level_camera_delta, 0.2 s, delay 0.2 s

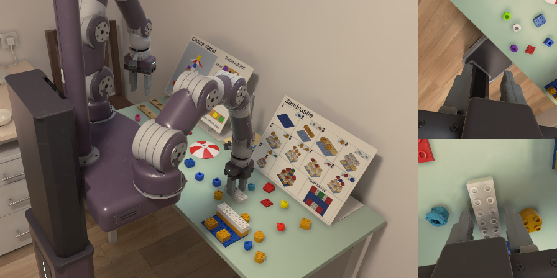R 173 1029 1211, 0 100 -1, -78 -1 -62, 44. L -181 733 1363, 0 100 1, 95 0 -32, 41. Base. Camera 1057, 4 56 83, 100 -7 0

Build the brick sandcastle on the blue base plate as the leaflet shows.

R500509499500500500500 L500500500500500500500 B500500500
